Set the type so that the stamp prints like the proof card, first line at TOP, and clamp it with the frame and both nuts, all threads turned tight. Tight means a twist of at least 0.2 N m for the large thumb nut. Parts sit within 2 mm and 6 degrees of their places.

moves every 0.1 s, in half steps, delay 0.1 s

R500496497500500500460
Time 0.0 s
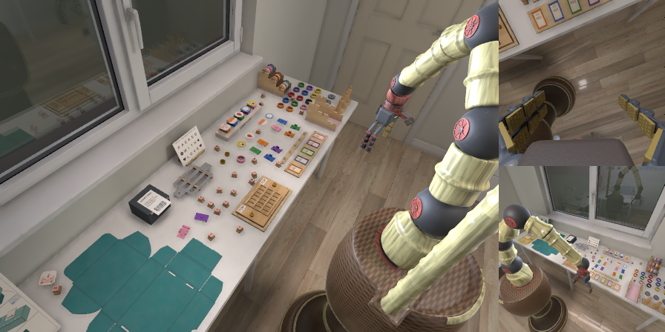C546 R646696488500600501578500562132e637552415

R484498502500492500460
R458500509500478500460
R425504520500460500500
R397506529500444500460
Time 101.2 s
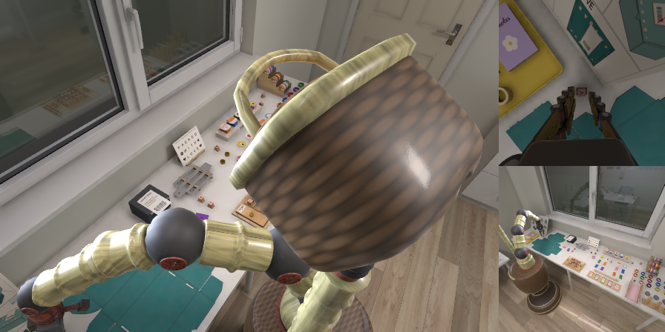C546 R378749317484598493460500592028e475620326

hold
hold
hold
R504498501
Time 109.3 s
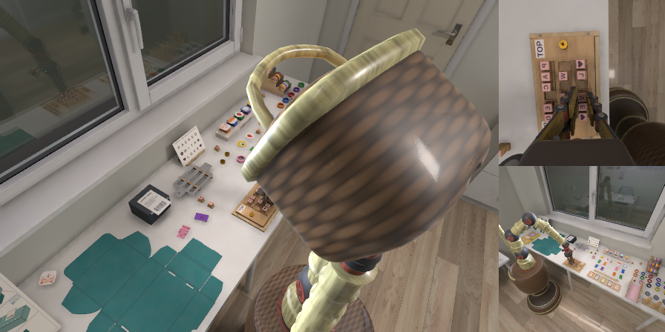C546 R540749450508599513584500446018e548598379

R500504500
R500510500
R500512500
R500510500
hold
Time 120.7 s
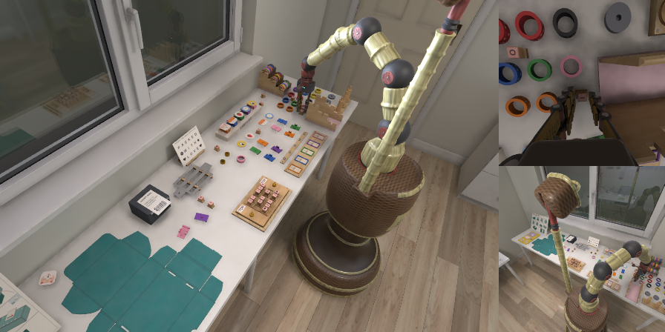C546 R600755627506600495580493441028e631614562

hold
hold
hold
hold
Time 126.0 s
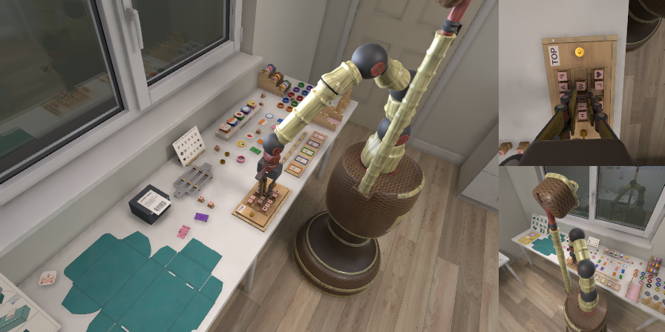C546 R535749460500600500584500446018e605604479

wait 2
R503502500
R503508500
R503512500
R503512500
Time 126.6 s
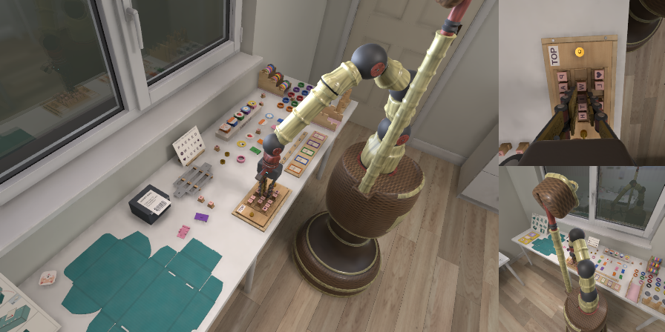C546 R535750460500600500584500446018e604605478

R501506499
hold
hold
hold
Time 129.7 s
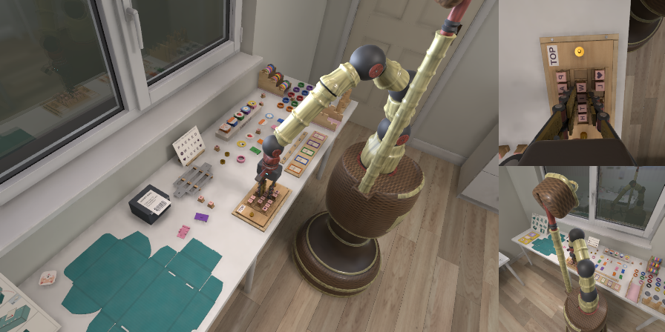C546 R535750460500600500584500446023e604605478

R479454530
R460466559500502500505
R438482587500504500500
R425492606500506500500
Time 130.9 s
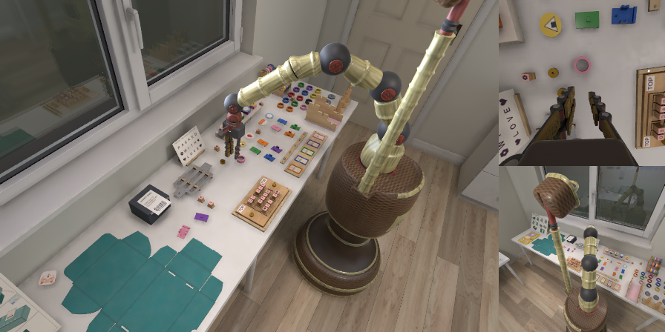C546 R494743517501600499579499438028e583619506

R421510610501506501500
R430520599501506501500
R450530572
R472530543
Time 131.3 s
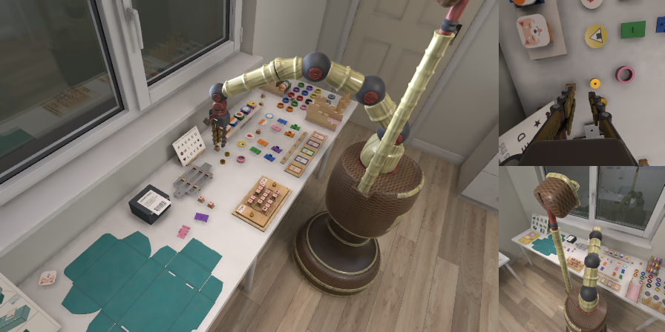C546 R481746536501600499577498436028e575630514

R490516516
R500502503
hold
hold
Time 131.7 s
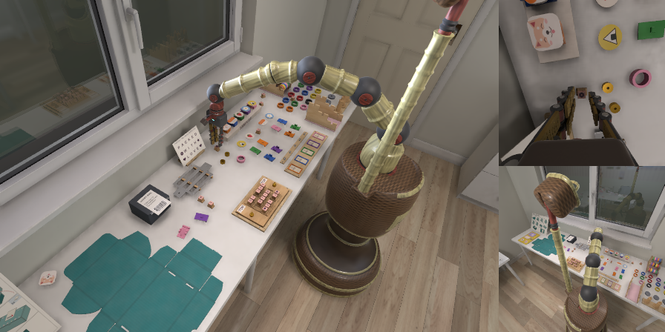C546 R479750540500600500577500436028e572636517

R500508497500502500500
R499518496
R500522497
R501514499500500503485
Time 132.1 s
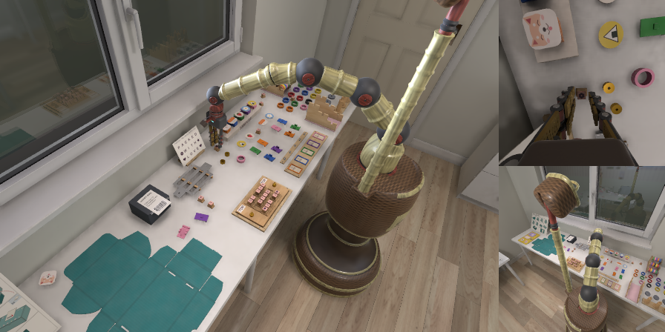C546 R478753539501600500576499435028e570638517

R504508501
R504504501
R503500500500500500500
hold
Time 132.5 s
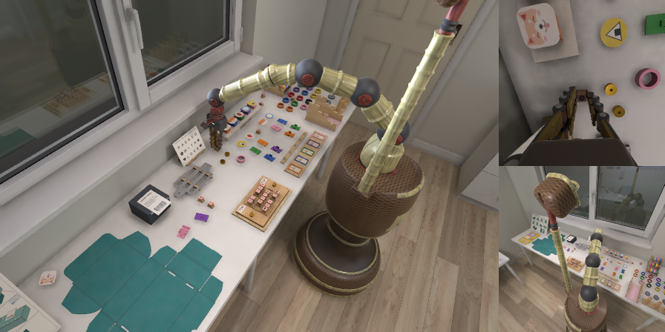C546 R478755539500600500576500435019e571639518

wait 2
R503496500500500500493
hold
R503496500500500500504
hold
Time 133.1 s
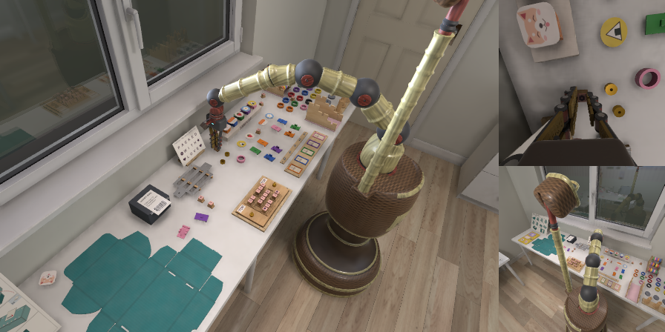C546 R478755539500600500576500435018e570639517

hold
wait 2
R506496500
hold
hold
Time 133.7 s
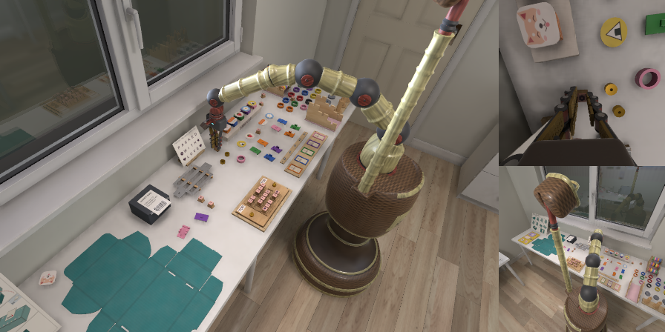C546 R478755539500600500576500435018e571639518

hold
R501472499
R506450494
R525428474
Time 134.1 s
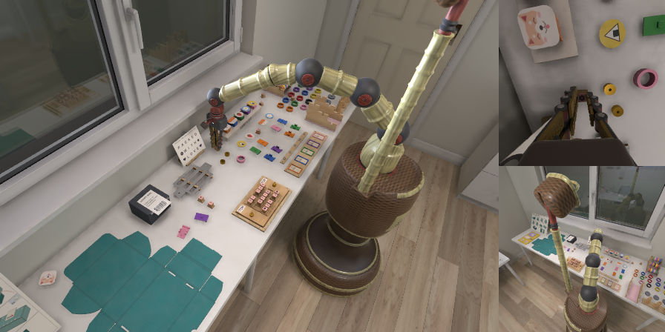C546 R478751539500600500576500435018e572636517

R550430448500498500500
R571444424500496500500
R583466408500494497500
R590486404500494497500
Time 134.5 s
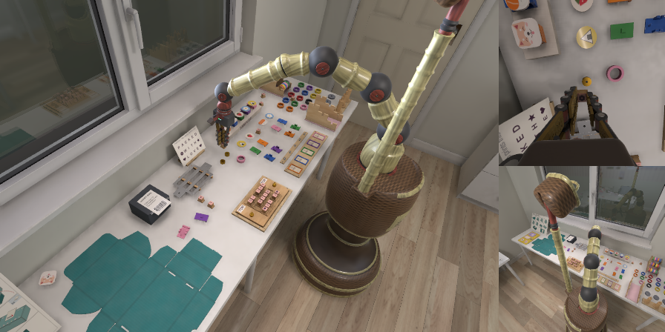C546 R489741528499600500577501436018e579623512

R589492402499494499500
R592494402499494499500
R592494402499494499500
R592494402499494499500
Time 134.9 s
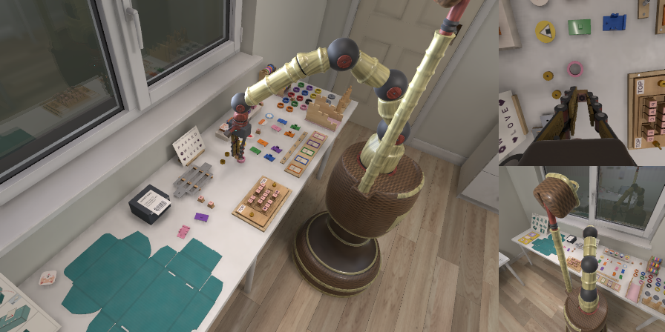C546 R509740505499600500580501440018e594608499

R589494402499496499500
R590494401499496499500
R590494401499494499500
R590498404499494499500
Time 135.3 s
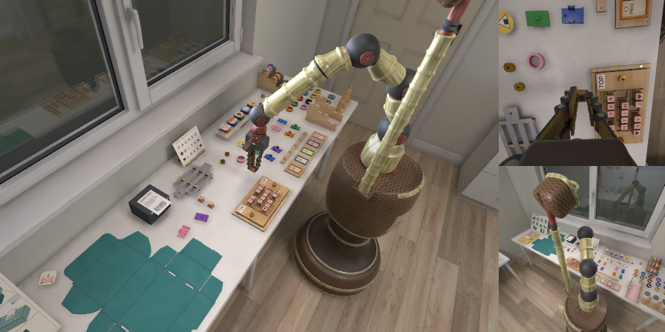C546 R527739485499600500582501443018e606600490

R585504409499494499500
R565516430
R542522454499498499500
R519516480
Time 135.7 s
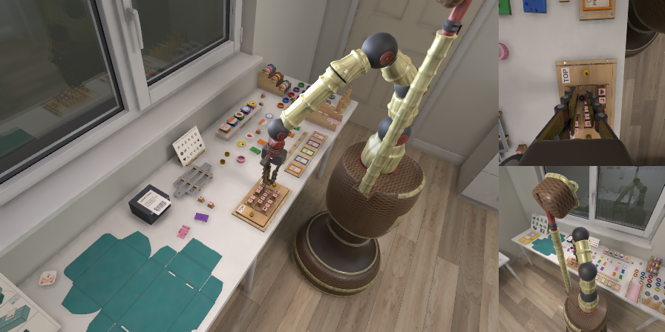C546 R540742470499600501584501446018e613598485

R507506493
R503496500
hold
hold
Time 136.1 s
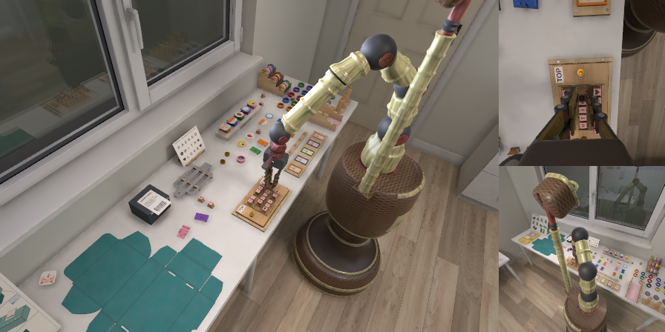C546 R541743469500600500584500446018e612598484

hold
R501510499
R501522499
R503528500
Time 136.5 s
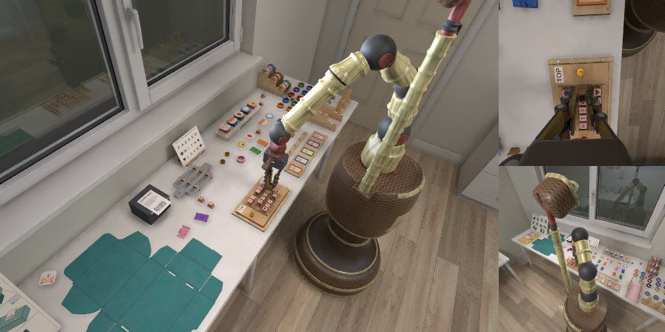C546 R541745469500600500584500446018e612599484

R501522501
R503520500
R503516500
R503508500
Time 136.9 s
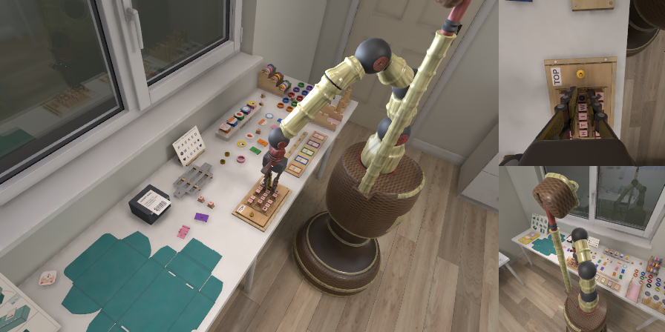C546 R541751469500600500584500446018e608602483

hold
R503498500
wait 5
R503498500500500500510
R503498500500500500505
hold
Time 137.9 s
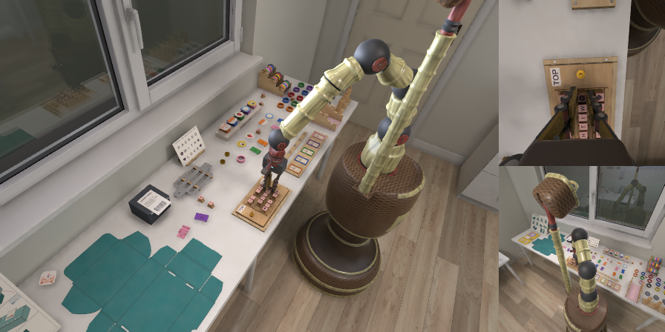C546 R541751469500600500584500446018e608602483

hold
hold
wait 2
R501494499
R501490499
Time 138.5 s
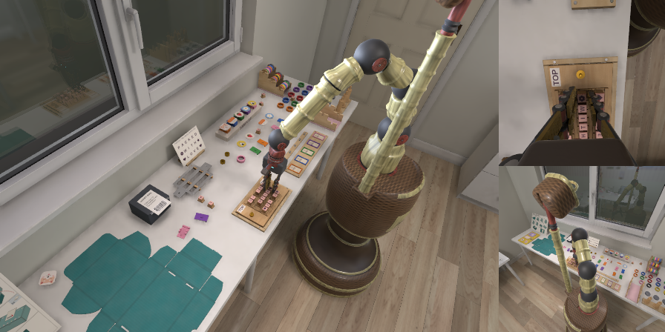C546 R541751469500600500584500446023e608602483

R503472500
R503456506
R499452530500498500500
R498462559500496500505
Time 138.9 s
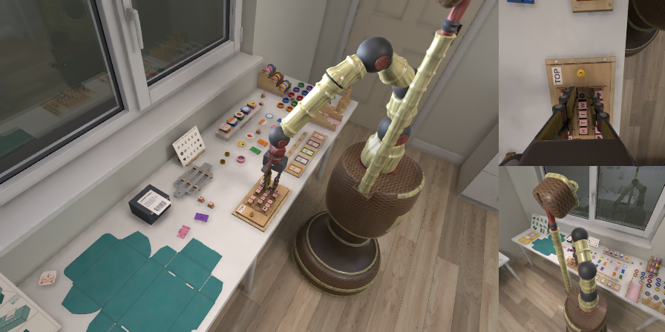C546 R541747469500600500584500446023e611600484

R493478596500496500500
R492490620500496500500
R491498633501494499500
R492498635503494500500
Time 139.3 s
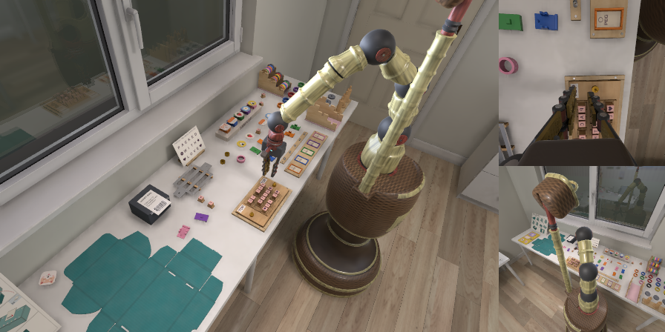C546 R539742490500600499586500448025e612598495

R492498635503494500500
R492498635501494501500
R492500635501494501500
R492500635503494500500
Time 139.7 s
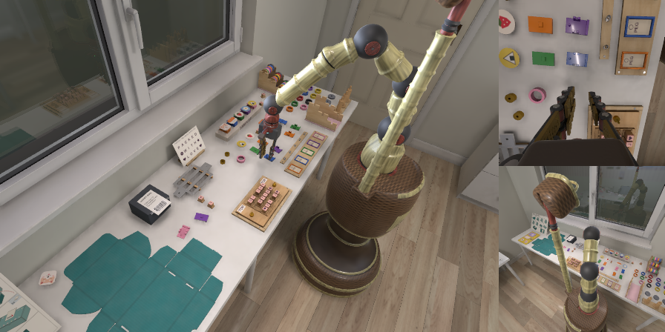C546 R537742518500600499588499452028e610599507

R492498635503492500500
R490498635503492500500
R491500636503494500500
R491504636503494500500
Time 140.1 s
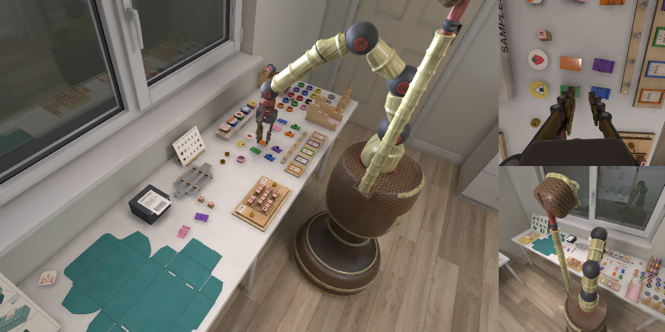C546 R535742546500600499590499456028e607603520

R491510633501494501500
R491518625501494501500
R495530595
R497534558503498500500
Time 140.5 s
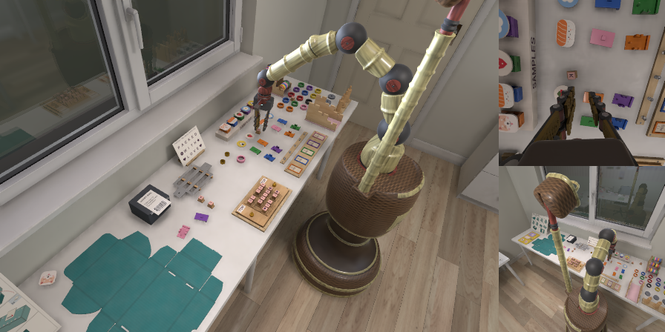C546 R534746572500600499592499460028e603611533

R499522524504498501500
R500506506
hold
hold
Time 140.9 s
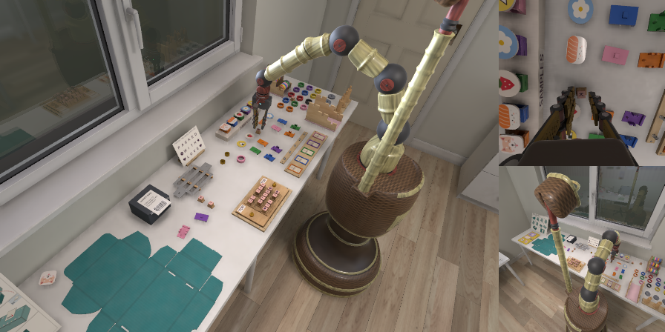C546 R533750577500600500592500461028e602613535

hold
hold
hold
R500498500
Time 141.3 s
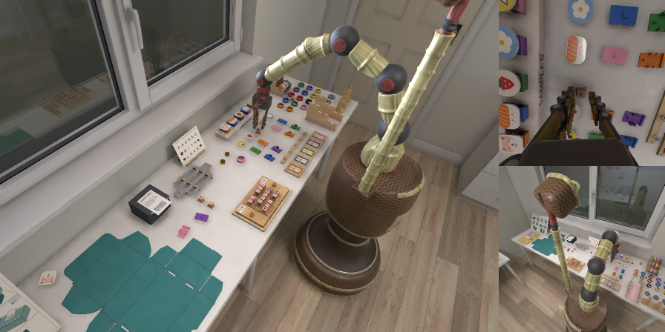C546 R533750577500600500592500461028e601613535

hold
hold
hold
R501506499
R500516497500502500500
